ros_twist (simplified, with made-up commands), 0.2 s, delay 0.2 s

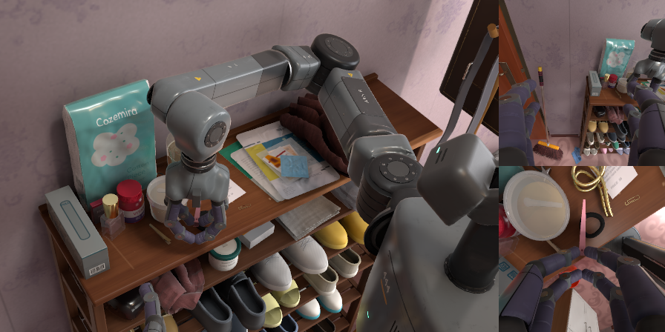R 402 -289 59, 0 0 -100, -100 9 0, 4, tips 22 -11 176, 22 13 176, -22 7 175, -22 -7 175. L 559 14 220, 41 -86 -30, -90 -44 5, 151, tips 22 88 176, 22 -88 176, -22 -88 176, -22 88 176. Camera 458 439 974, -14 -69 -71, -99 11 9

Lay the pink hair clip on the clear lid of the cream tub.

right_twist: {linear: {x: 0.093, y: -0.079, z: 0.051}, angular: {x: -0.01, y: -0.03, z: 0.53}}
right_gripper: {position: 0.000}
right_thumb: {thumb_x: 0.000, thumb_y: 0.000, thumb_z: 0.000}
right_index: {index_x: 0.000, index_y: 0.000, index_z: 0.000}
right_middle: {middle_x: 0.000, middle_y: 0.000, middle_z: 0.000}
right_ring: {ring_x: 0.000, ring_y: 0.000, ring_z: 0.000}
left_twist: {linear: {x: 0.000, y: 0.000, z: 0.000}, angular: {x: 0.00, y: 0.00, z: 0.00}}
left_gripper: {position: 0.151}
left_thumb: {thumb_x: 0.000, thumb_y: 0.000, thumb_z: 0.000}
left_index: {index_x: 0.000, index_y: 0.000, index_z: 0.000}
left_middle: {middle_x: 0.000, middle_y: 0.000, middle_z: 0.000}
left_ring: {ring_x: 0.000, ring_y: 0.000, ring_z: 0.000}
